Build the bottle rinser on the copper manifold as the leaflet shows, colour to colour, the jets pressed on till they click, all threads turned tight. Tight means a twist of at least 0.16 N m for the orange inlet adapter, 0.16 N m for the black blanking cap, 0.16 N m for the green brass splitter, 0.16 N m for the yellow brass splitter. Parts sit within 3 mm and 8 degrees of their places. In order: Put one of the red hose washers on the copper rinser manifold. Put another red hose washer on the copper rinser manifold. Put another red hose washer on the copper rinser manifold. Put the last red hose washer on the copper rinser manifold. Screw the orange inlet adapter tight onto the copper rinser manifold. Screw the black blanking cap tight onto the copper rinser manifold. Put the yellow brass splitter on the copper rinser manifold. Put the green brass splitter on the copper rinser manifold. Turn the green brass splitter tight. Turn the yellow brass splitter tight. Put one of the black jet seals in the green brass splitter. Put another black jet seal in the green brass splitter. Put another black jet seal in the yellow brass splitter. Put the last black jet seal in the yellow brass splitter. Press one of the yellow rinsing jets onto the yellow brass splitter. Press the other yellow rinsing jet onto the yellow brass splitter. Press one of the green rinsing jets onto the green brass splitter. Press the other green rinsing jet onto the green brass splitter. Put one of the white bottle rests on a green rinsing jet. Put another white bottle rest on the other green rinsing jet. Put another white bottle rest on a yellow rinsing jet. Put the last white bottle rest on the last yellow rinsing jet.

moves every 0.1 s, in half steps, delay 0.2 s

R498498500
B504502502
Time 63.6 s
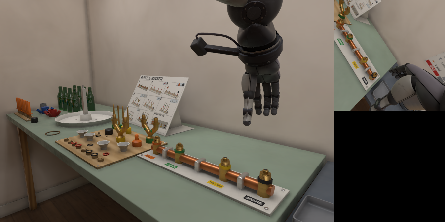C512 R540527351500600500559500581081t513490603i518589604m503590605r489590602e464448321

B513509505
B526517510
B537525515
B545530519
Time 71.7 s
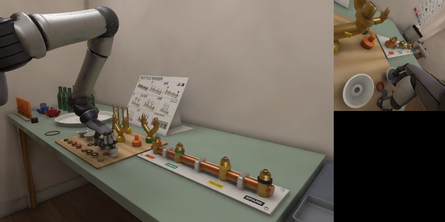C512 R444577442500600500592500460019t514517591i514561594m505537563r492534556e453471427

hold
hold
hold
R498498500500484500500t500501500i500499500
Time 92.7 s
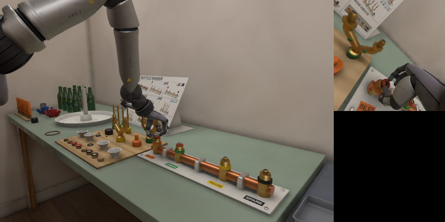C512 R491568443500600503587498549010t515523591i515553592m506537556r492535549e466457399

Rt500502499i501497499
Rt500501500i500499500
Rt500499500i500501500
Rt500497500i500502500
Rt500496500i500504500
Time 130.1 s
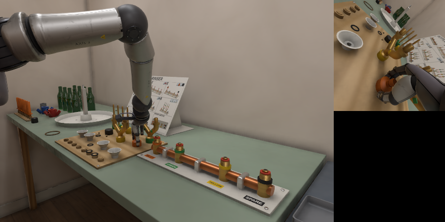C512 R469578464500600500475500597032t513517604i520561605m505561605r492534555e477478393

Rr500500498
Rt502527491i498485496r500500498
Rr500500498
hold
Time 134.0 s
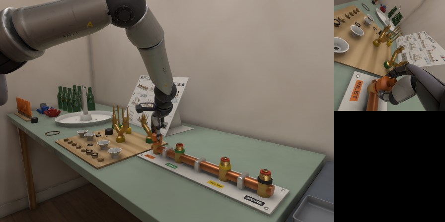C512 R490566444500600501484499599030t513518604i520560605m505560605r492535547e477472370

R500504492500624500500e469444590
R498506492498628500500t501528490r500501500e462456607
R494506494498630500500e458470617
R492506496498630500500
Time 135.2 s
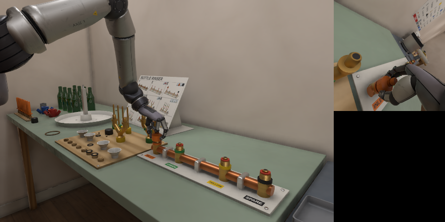C512 R490566444502600500587498450029t511519604i521561605m505561605r492536547e462462411

R496502502500630502500
R498502500500630502500
R498502500502630502500
R498502500502630500500t504527491
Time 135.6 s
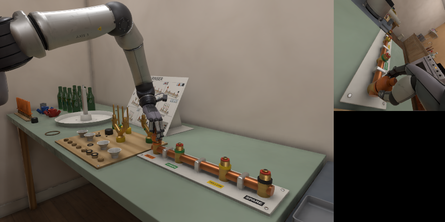C512 R490566444501600499525499403030t512518604i521561605m506561605r492536547e464473415

R498502502500630500500e527554468
R498500502500630500500e539554449
R500500500500632500500e547548423
R498500502502632500500e550536403
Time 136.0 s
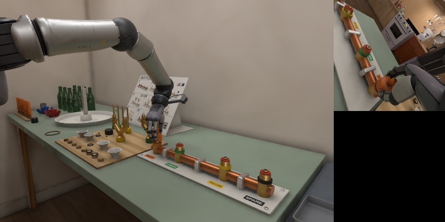C512 R490566444500600499448499414030t512518604i521560605m506561605r492536547e468483413

R498500502502632500500e546524391
R496500502502630500500
R496500502500630500500
R494500504500632500500
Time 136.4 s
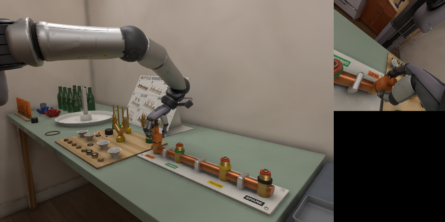C512 R490566444500600500402500478030t513518604i520560605m506561605r492536547e476490398

R494500502502632500500
R496502500502632500500t503529490i497486496m499487496
R498502498502628500500
R500502500502612502500
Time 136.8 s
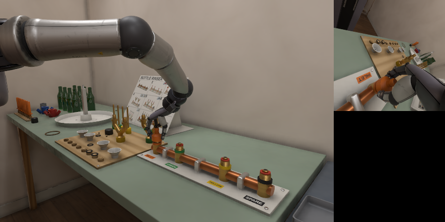C512 R490566444500600500416500555030t513517604i520559605m506560605r492536547e480487377

R500502500502590502500
R500502500502556502500
hold
hold
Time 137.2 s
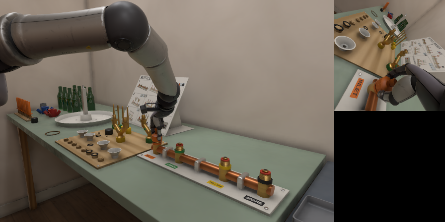C512 R490566444500600500472500596030t513517604i519560605m506560605r492536547e479484362

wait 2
Rt502515497i499493499m500493499
Rt500499500i500499500m500499500
Rt500498500i500501500m500501500
Rt500498500i500503500m500503500
Rt500497500i500504500m500504500
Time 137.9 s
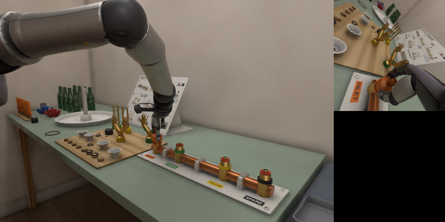C512 R490566444500600501483499599032t513516604i519560605m506561606r492536547e479483361

Rt500493500i500508500m500508500r500499502
Rt500495500m500506500r500499504
Ri500503500r500499504
Rr500499505
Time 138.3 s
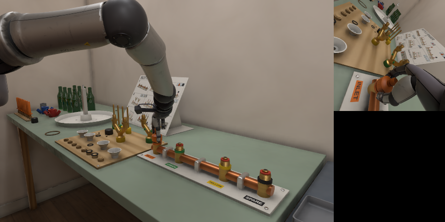C512 R490567444499600501483499599041t512512604i519565605m506565606r492536547e479483361

Rt500501500m499500500r500499504
R498498502500490498500r500499504
R496498502500468498500
R494498504500440500500
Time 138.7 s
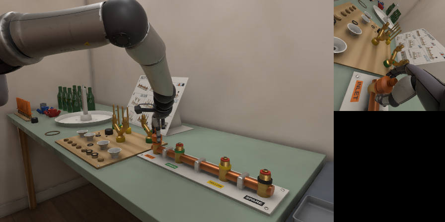C512 R490567444500600501483499599047t512509604i519568605m506569606r492534553e479483361

R494496504500408500500
R494496504500386500500
R494496504500374502500
R496498502500370502500
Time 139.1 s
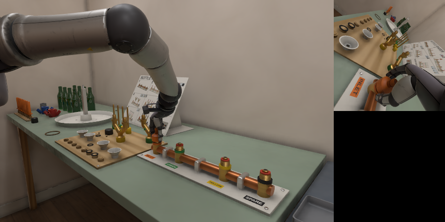C512 R490567444500600500453500588046t512510604i519568605m505569606r492534555e480486365

R498498500500370502500
R498498498500368500500
R500498498500368500500
R500498498500368500500
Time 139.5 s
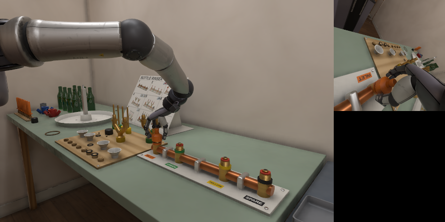C512 R490566444499600500404499529046t512510604i519568605m505569606r492534556e480489384

R502498498498370498500
R502498498498370498500
R500498498498368498500
R500498498500368498500
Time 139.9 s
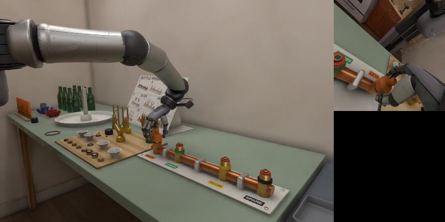C512 R490566444498600500413498450046t512510604i519568605m505569606r492534556e475492402

R498498498500368498500
R498498498500370498500
R496498500500370498500
R494498500500370500500
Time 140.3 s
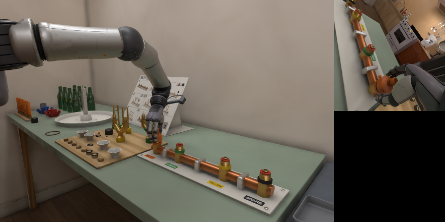C512 R490567444499600499477499403046t512510604i519568605m505569606r492534556e472488407

R494498500500370500500
R494498498500370500500
R494498498500370500500
R494498498500370500500
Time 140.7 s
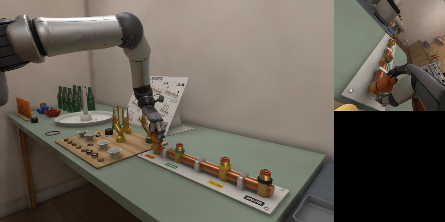C512 R490567444500600499555499417046t512510604i519568605m505569606r492534556e473479404

R494498498500370500500
R496498498500370500500
R498498498500370500500
R500496498502370500500e512498390
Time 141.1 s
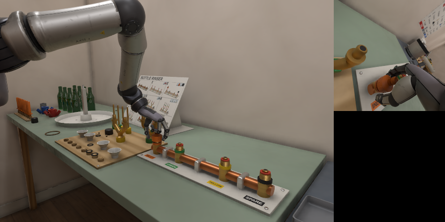C512 R489567444501600499599499483046t512510604i519568605m505569606r492534556e475473392

R502496496502370500500
R504496496502370500500
R504496496500370500500
R504496498500370500500
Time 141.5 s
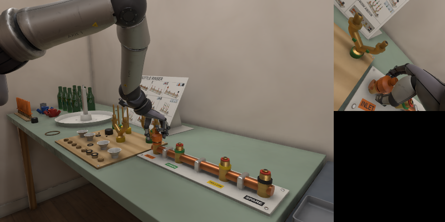C512 R489566443501600500580499560046t512510604i519568605m505569606r492534556e477471374

R502496500500370500500
R500498502500380500500
R500500504500398502500
R498500506500428502500e503516542
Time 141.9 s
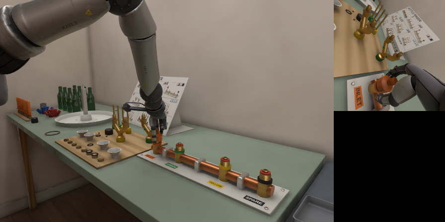C512 R490566443501600501512499599046t512510604i519568605m505569606r492534556e476466374

R498500504500460502500
hold
hold
hold
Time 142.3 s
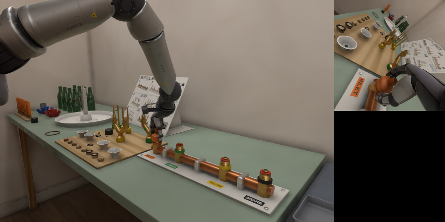C512 R490567444500600501462499592046t512510604i519568605m505569606r492534556e476468381

Rt500504500i500496500m500495500
Rt500505500i500495500
Rt500505500m500494500
Rt500504500i500495500m500494500
